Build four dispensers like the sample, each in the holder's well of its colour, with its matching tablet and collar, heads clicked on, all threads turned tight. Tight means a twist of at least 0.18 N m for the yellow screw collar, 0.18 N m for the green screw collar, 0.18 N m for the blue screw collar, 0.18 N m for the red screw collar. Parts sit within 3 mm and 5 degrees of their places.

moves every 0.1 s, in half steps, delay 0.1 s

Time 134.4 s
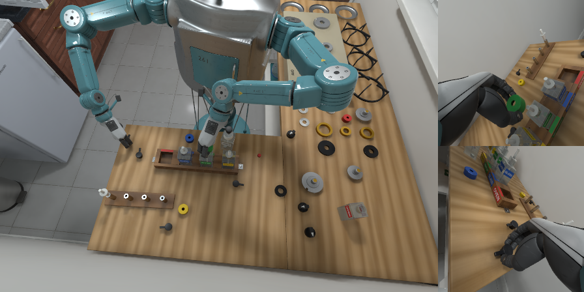C565 R397718358500600500557500418019t515531623i524565625m506565624e371632436 L492673330500600501541500591031t515476624i524429625m506431625e572605339

R500500500i498487496
Rt502522492
hold
hold
R500474500e497480506
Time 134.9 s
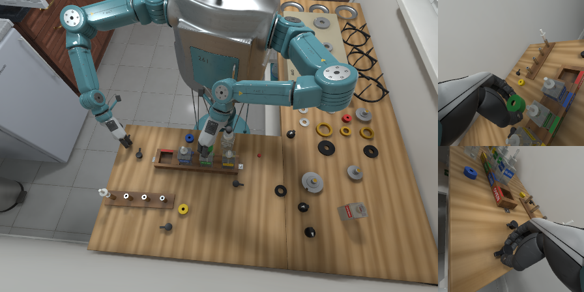C565 R397718358500600500557500418019t515531624i523565625m506564624e371632436 L492673330499600501541500591031t515476624i524429625m506431625e572605339

R500446500e495468511
R500438500
R500446502
R500468500
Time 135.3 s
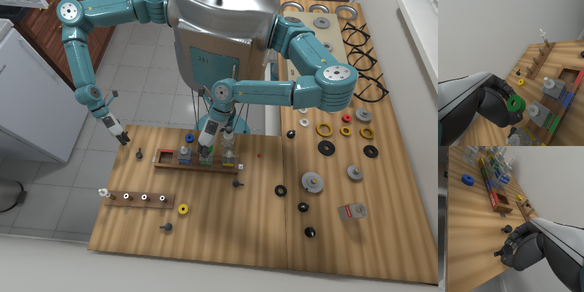C565 R397709358500600500557500418019t515531624i523565625m506564624e370627438 L492673330499600501541500591031t515476624i524429625m506431625e572605339

hold
hold
hold
L493518507500500498500
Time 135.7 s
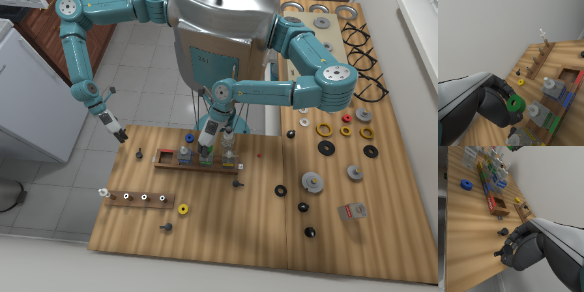C565 R397705358500600500557500418019t515531624i523565625m506564624e370626440 L492673330500600501541500591031t515476624i524429625m506431625e572605339

L487534512
L489542509e475518493
L494542503
L498536500
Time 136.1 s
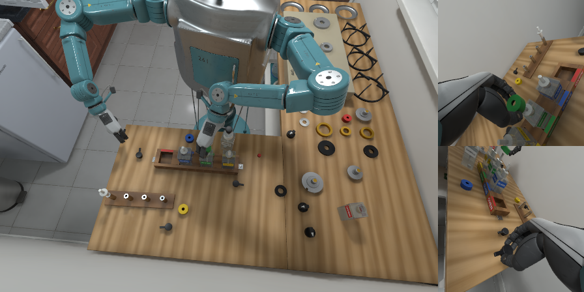C565 R397705358500600500557500418019t515531624i523565625m506564624e370626439 L490679331501600501541499591031t515476624i524429625m506431625e568608338

L500526502
L500514502
hold
hold
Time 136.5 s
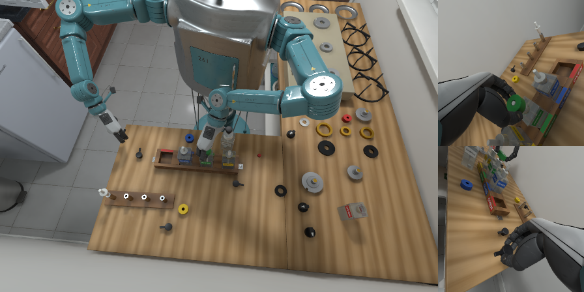C565 R397705358500600500557500418019t515531624i523565625m506564624e370626439 L490685332500600500541499591031t515476624i524429625m506431625e567611337

hold
L500506500
L500514500
L500516500
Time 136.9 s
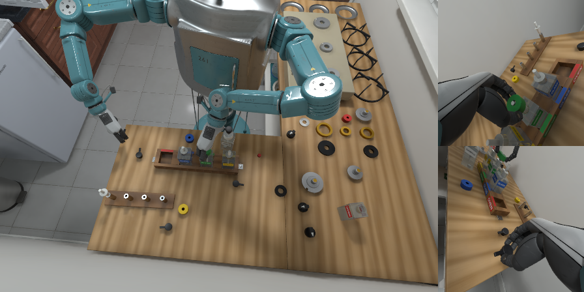C565 R397705358500600500557500418019t515531624i523565625m506564624e370626439 L490685332500600500541499591031t515476624i524429625m506431625e567612337

L498514500500496500500
L498508502500474500500
Rt501522492 L500502502500450500500e449502498
L500500500500440498500
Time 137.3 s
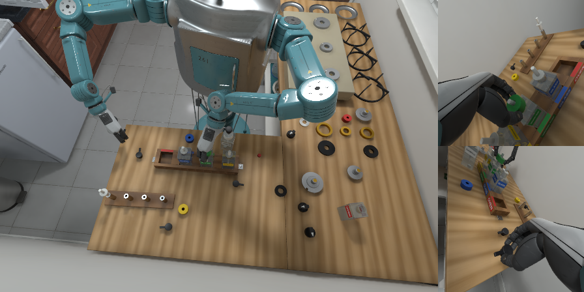C565 R397705358500600500557500418019t515531624i523565625m506564624e370626439 L489688332500600501533499594031t515476624i524429625m506431625e564614336

L500500500500438498500
L500500502498438500500
L500500502498438500500
L498500500500436500500e448514506
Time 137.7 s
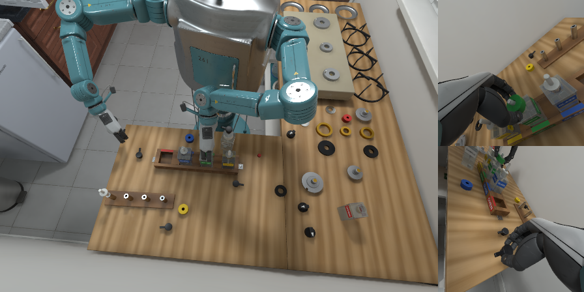C565 R397705358500600500557500418019t514531624i523565625m506564625e370626439 L489688332500600501493499600031t515476624i524429625m506431625e552616336

L498502500500442498500
L498506502500464498500
L500508500
hold
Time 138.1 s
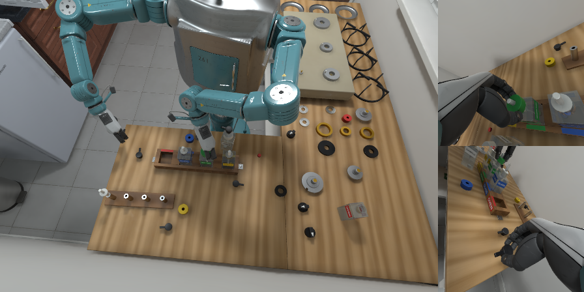C565 R397705358500600500557500418019t514531624i523565625m506564625e370626439 L489689332501600500452500588031t515476624i524429625m506431625e543620337

L500502500
hold
hold
L502502500500528500500
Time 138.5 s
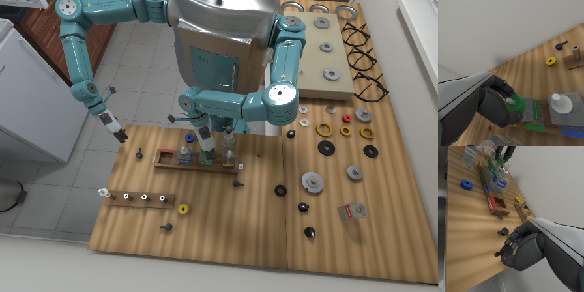C565 R397705358500600500557500418019t514531624i523565625m506564625e370626439 L489689332501600500450500586031t515476624i524429625m506431625e543620337

L502502500502560502500
L502502500502586502500e568474492
L500502498502604500500
L500502500502614500500e601480500
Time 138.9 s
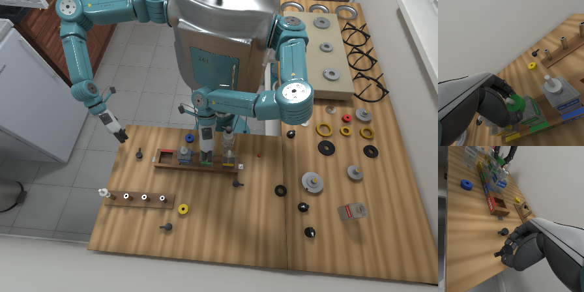C565 R397705358500600500557500418019t514531624i523565625m506564625e370626439 L489689332501600500497500600031t515476624i524429625m506431625e551617336

L500502500502614500500e603480506
L502502500502614500500
L500502500502610500500e570474516
L500502500502584502500
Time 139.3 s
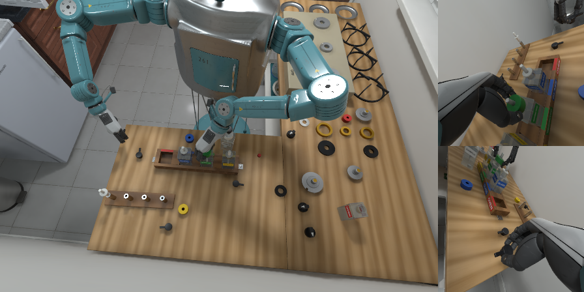C565 R397705358500600500557500418019t514531624i523565625m506564625e370627440 L489690332502600500573499568031t515476624i524429625m506431625e572613337

L500502500502556502500
L500502500502542500500
L500504500502540498500e477452507
L502502500502540498500
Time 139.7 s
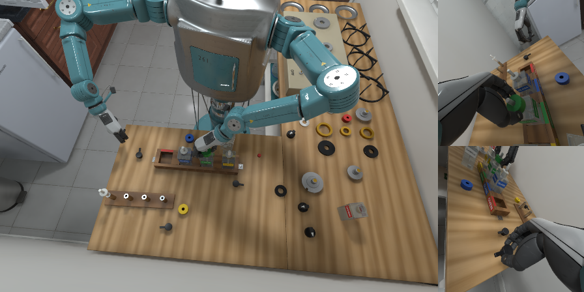C565 R397705358500600500557500418019t514531624i523565625m506564625e370626439 L489690332500600500595500531031t515476624i524429625m506431625e576607339

L502502498500538498500e482482502
L498502496500538498500e513534492
L500502500500542498500m500508497e529568489
L502502500500544500500e529578491
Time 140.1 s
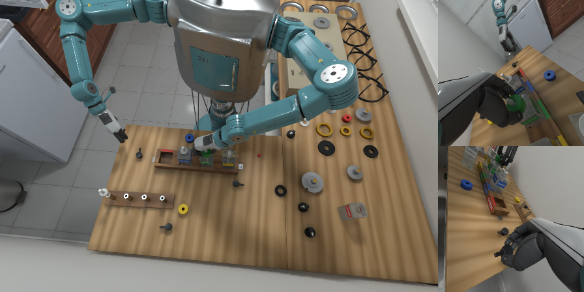C565 R397705358500600500557500418019t514531624i523565625m506564625e370626440 L489690331501600500600499502031t515476624i524429625m506431625e574604339

L500502500500542500500e513570492
L500502500500546498500e501566494
L500502500500568498500
L502502498500592498500
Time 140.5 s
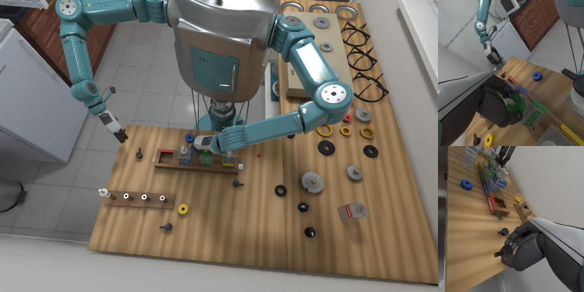C565 R397705358500600500557500418019t514531624i523565625m506564625e370626439 L489690332501600500595499468031t515476624i524429625m506431625e577620338

R500500500 L500502500500608500500
L498502500500614500500
L498502500498616500500e387512497
L500504500498616498500
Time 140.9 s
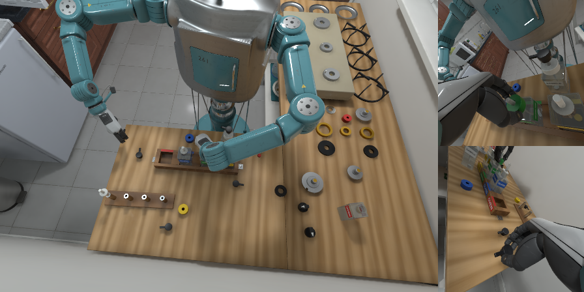C565 R397705358500600500557500418019t514531624i523565625m506564625e370626440 L489690332500600500543501410031t515476624i524429625m506431625e562630335

L500502500498614498500e389488513
L500502502498614498500
L500502500498600498500
L500502500498580498500t501479494i499512497m500507498e450490516
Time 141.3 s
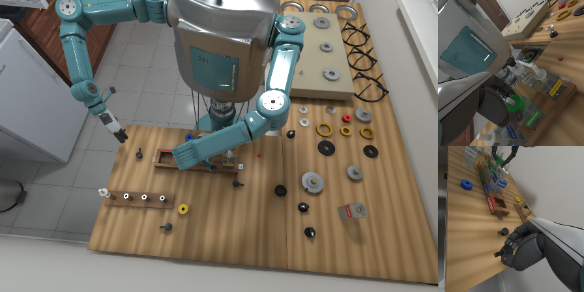C565 R397705358500600500557500418019t514531624i523565625m506564625e370626439 L489690332500600501461501408031t515476624i524429625m506431625e540629338

L502502498498550500500t500491498i499505499m500503499
L500502498498522500500t500501500i500499500m500499500
L500502500498508500500m500499500
Rt503522492 L500502500498506500500t500501500i500498500m500498500
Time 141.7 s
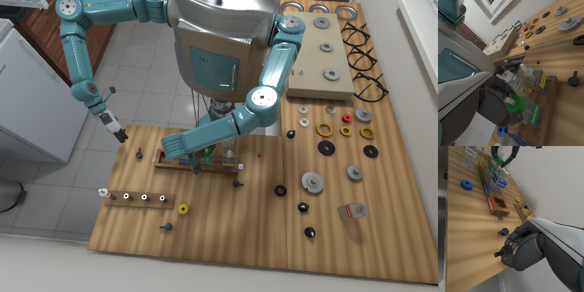C565 R397705358500600500557500418019t514531624i523565625m506564625e370626439 L489690332500600500435500424034t515478624i524428626m506430625e532628340

Lt500502500i500498500m500498500
Lt500505500i500496500m500496500
Lt500510500i500491500m500490500
Lt500508500i500493500
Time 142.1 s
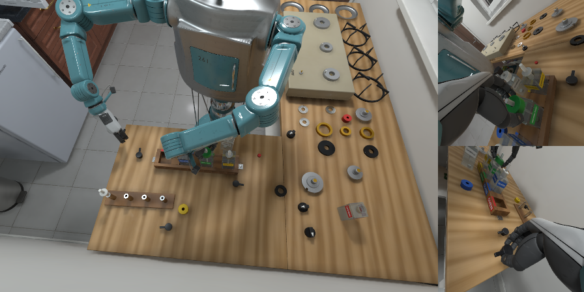C565 R397705358500600500557500418019t514531624i523565625m506564625e370626439 L489690332500600500433500426041t515482624i524424626m506426625e532627340

hold
L500500500500498500500
L502500498500478500500
L502500498500450500500
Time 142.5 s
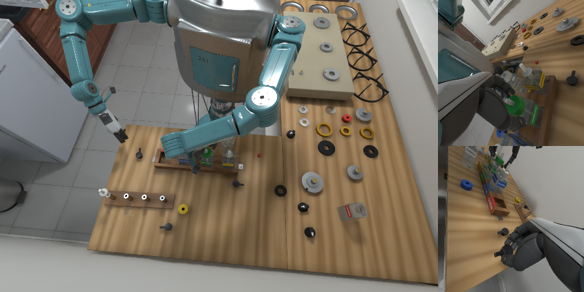C565 R397705358500600500557500418019t514531624i523565625m506564625e370626440 L489690332500600499435500424054t515488624i524418626m506419625e532627340

L502500498500420500500e551504486
L502500500500400500500
L502500500500390500500e590500481
L500500500500388502500
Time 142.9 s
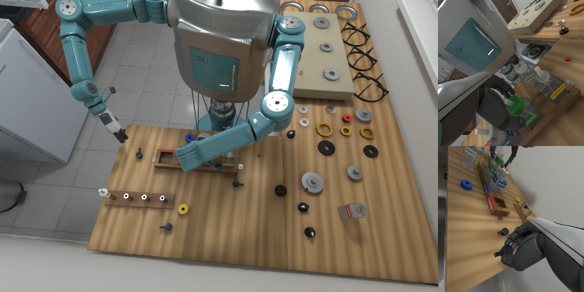C565 R397705358500600500557500418019t514531624i523565625m506564625e370626440 L489690332501600499492499400054t515488624i524418626m506419625e542629337

L500498500500388502500e610494493
L500500500500388500500
L500500500500388500500e602476508
L500500502500390502500
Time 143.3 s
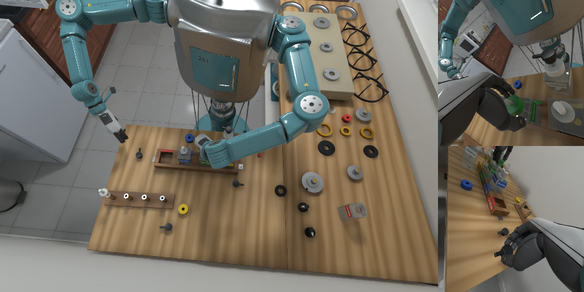C565 R397705358500600500557500418019t514531624i523565625m506564625e370626440 L489690332502600499561498421054t515488624i524418626m506419625e564627336

L500498502500406504500e562456513
L500498502500428502500
L500500500500440500500e507438507
L500502500500442500500
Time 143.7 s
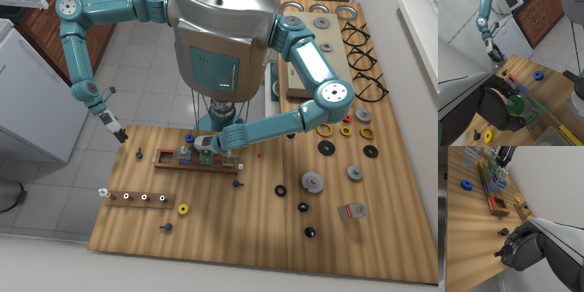C565 R397705358500600500557500418019t514531624i523565625m506564625e370626439 L489690332501600500599499484054t515488624i524418626m506419625e578619338

L500500502500446500500e499458506
L500498504500448500500e512502503
L500500500500448500500e518542498
L500500498500446500500e514554496
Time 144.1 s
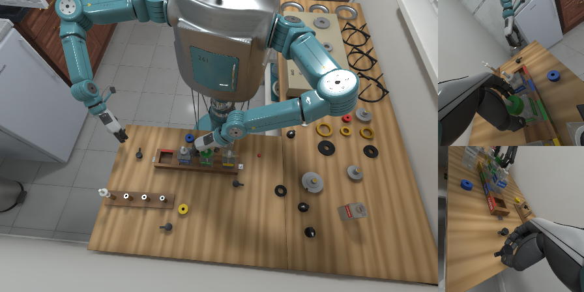C565 R397705358500600500557500418019t514531624i523565625m506564625e370626439 L489690332502600500597499524054t515488624i524418626m506419625e578611339

L500500498500434500500
L498498498498414500500
L498500500498400500500
L498500498498392502500e424520485
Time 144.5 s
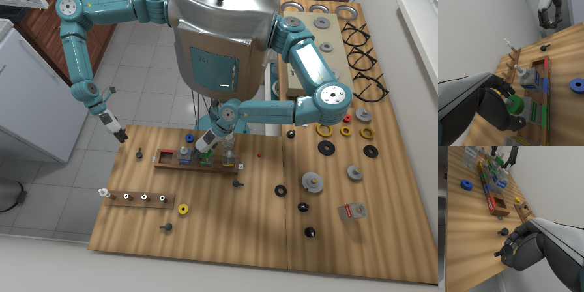C565 R397705358500600500557500418019t514531624i523565625m506564625e370626440 L489690332502600500570499571054t515488624i524418626m506419625e577620337

L500500498498388500500
L500500500500386498500
L500502502500386498500e396518502
L500504502500388498500e393478511
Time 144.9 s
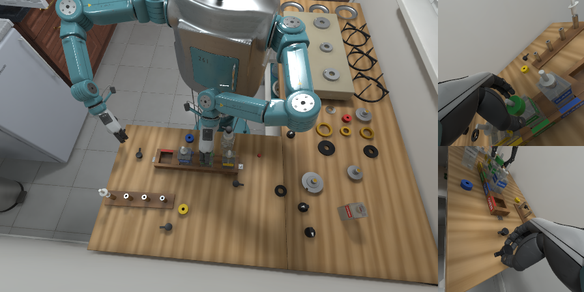C565 R397705358500600500557500418019t514531624i523565625m506564625e370626440 L489690332500600501494499600054t515488624i524418626m506419625e559626335

L500502502500396498500t501496500i500504500m500504500e407470515
L500498500500414498500t501492500i500503500m500502500e433484514
L500498500500440500500t500497500i500501500e455488511
L500500500500468500500t500495500i500505500m500505500
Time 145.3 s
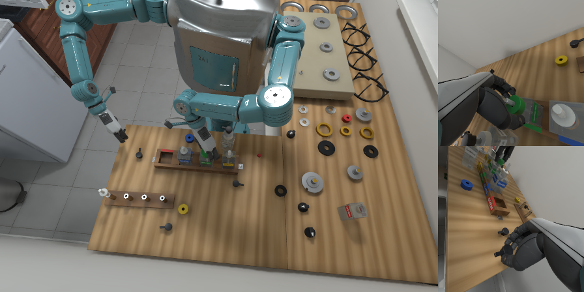C565 R397705358500600500557500418019t514531624i523565625m506564625e370626439 L489690332500600501431500572047t515483624i524421626m506421625e540623337

L500500500500488500500t500491500i500511500m500511500
L500500500500494500500t500490500i500512500m500512500
Lt500495499i500503499m500502499
Lt501486497i499505498m500503498
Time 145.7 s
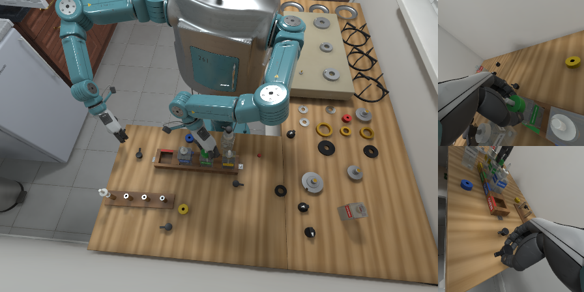C565 R397705358500600500557500418019t514531624i523565625m506564625e370626439 L489690332500600501424500565034t515478625i524429626m506430625e538622338

Lt502476493i498510497m500507497
Lt502476493i498512497m500509497
Lt503476493i498515497m499512497
L500500500500512500500
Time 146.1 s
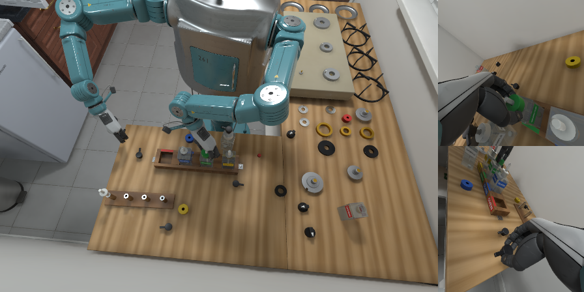C565 R397705358500600500557500418019t514531624i523565625m506564625e370626439 L489690332500600501423500564031t515475624i524428625m506429624e537622338

L500500500500538500500
L500500500500568500500
L500502500500592500500e553468490
L500502500500606500500
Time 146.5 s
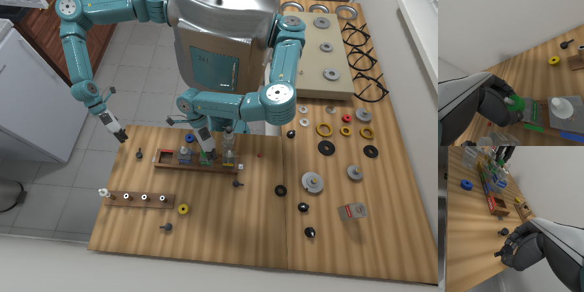C565 R397705358500600500557500418019t514531624i523565625m506564625e370626439 L489690332501600500452500588031t516476624i523429626m505431625e541620337

L500502500502612500500e588472492
Ri498487495m500490496 L500502500502612500500e596474497
L500502500502612500500
L500502502502612500500t501475492i499514496m501509496e592482509
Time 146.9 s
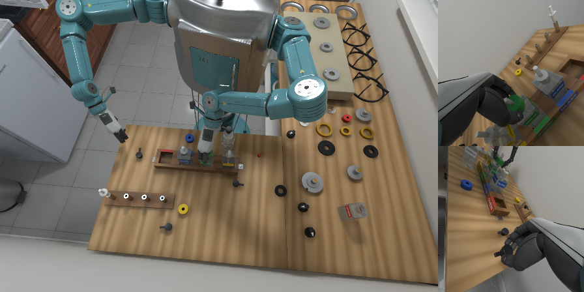C565 R397705358500600500557500418019t514531624i523564625m506564625e370626440 L489690332501600500532499595031t516476624i523429626m505431625e559613336

L502502502502612502500
L500502500502596502500e546468513
L498500500500566502500
L498500500500544500500
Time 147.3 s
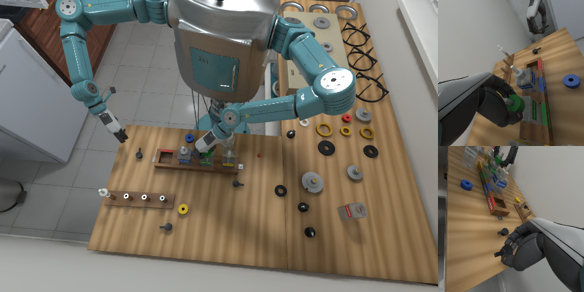C565 R397705358500600500557500418019t514531624i523564625m506564625e370626440 L489691332501600500588499547031t515476624i524429625m507430624e574608338

L500500500502534500500
L500502500502532500500
L500502500500534500500e473460507
L500500500500534500500e482478504
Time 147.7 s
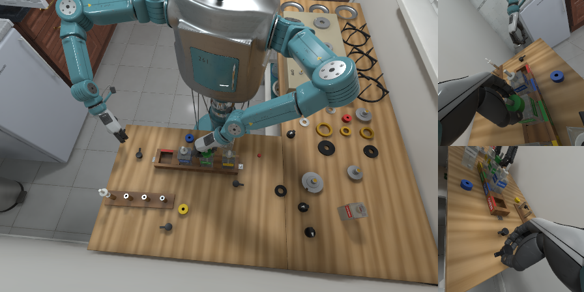C565 R397705358500600500557500418019t514531624i523564625m506564625e370626440 L489691332501600500597499522031t515476624i524429625m507430624e572602340

L498500498500536498500e515532492
L498502500500542500500
L502500502500546500500e539592487
L502500502500546500500e525588491
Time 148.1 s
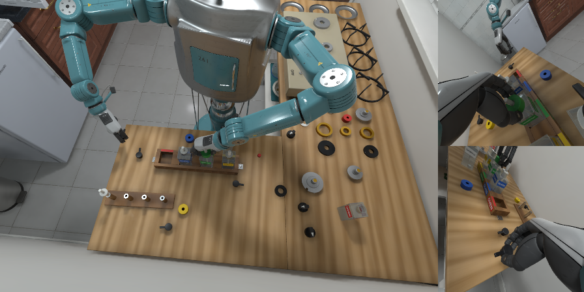C565 R397705358500600500557500418019t514531624i523564625m506564625e370626439 L489691332501600500600499494031t515476624i524429625m507430624e574607339

Rt504522493 L500500500500548500500e511578495
L500500498500570500500
L500502498500596500500
L500502500500610500500
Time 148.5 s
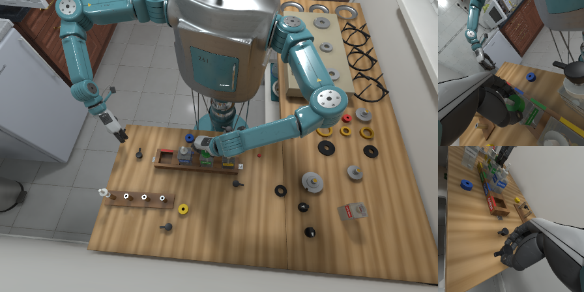C565 R397705358500600500557500418019t515530624i523564625m506564624e370626440 L489691332501600500591499458031t515476624i524429625m507430624e575624337

L500502502500612500500
L500502502500612500500e393510499
L500502502500614500500
L500502500498614498500e391488513
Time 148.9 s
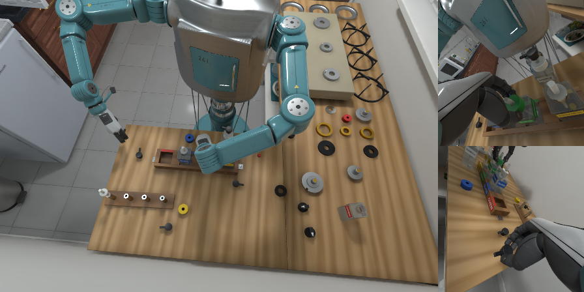C565 R397705358500600500557500418019t515530624i523564625m506564624e370626439 L489691332499600500521500402031t515476624i524429625m507430624e556630335

L502502500498612498500
L502500500498598498500
L502500500498580498500t503479494i499512497m499508498e452488516
L502500498498550498500t501491498i499505499m500504499
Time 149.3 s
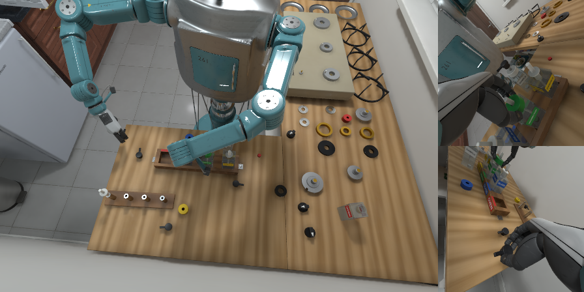C565 R397705358500600500557500418019t515530624i523564625m506564624e370626439 L489691332499600501448500415031t515476624i524429625m507430624e537629339

L502500498498522498500t500501500i500499500m501500500
L502500498498508498500m500499500
Rt502523492 L502500498498506498500t499501500i500498500m500498500
Lt500501500i500498500m500498500
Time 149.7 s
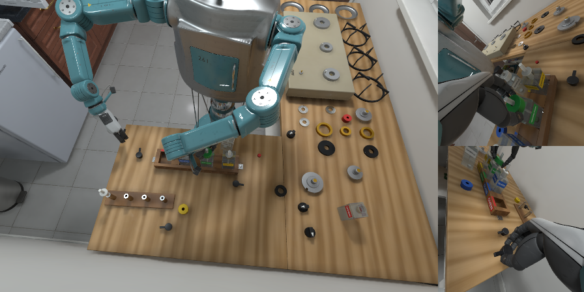C565 R397705358500600500557500418019t515530624i523564625m506564624e370626439 L489691332500600500434500425035t515478624i524427625m507429625e533628340

L500500500500502500500t500504500i500496500m500495500
Lt500510500i500492500m500490500
Li500494500m500492500
Lt500505500
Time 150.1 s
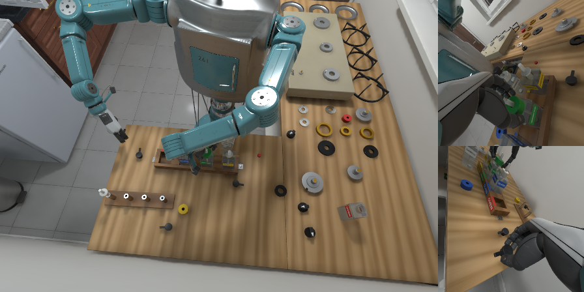C565 R397705358500600500557500418019t514530624i523564625m506564624e370626439 L489691332500600500433500426049t515485624i524421625m507421625e532628340

L500502500500498500500i500499500
L500502500500478500500
L500500500500450500500m500500501
L500500500500422500500e547504486
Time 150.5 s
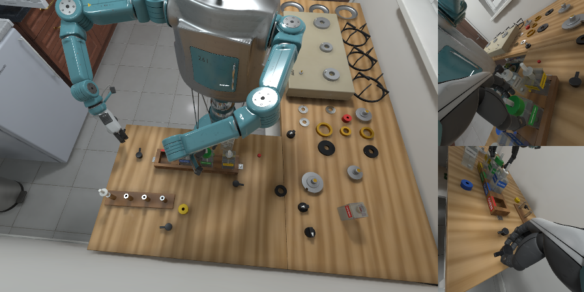C565 R397705358500600500557500418019t514530624i523564625m506564624e370626439 L489691332500600500442500419054t515488624i524419625m507418625e533628340

L500500500500402500500
L502500500500392500500e590500481
L502500500500390500500
L500498500500390500500
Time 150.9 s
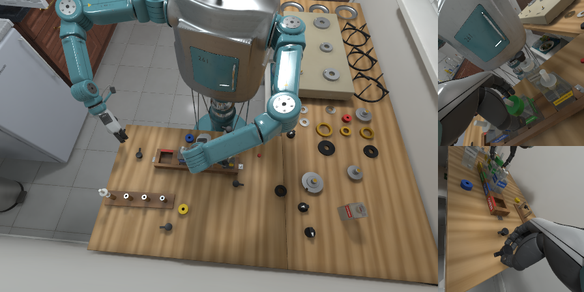C565 R397705358500600500557500418019t514530624i523564625m506564624e370626439 L489691332501600499511499401054t515488624i524419625m507418626e547629336

L500500500500390502500e609488499
L500500500498390502500
L500500500498392500500e588464512
L500498500500406502500e558448511
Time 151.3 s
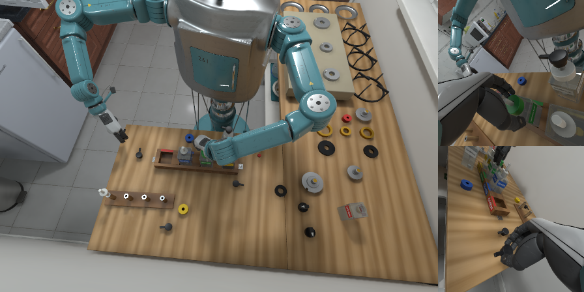C565 R397705358500600500557500418019t514530624i523564625m506564624e370626440 L489691332502600499581498441054t515488624i524419625m507418626e569626336

L500498500500426502500
L500500500500436500500
L500500500500440500500
L500500504500444502500e495454507
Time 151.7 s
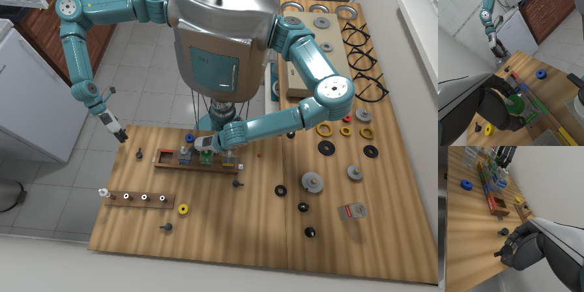C565 R397705358500600500557500418019t514530624i523564625m506564624e370626440 L489691331502600499600498493054t515488624i524419625m507418626e577615338

L500500504502446502500e508496503
L500500502502448500500e516538498
L500500498500444500500e520558498
L500500498498424500500
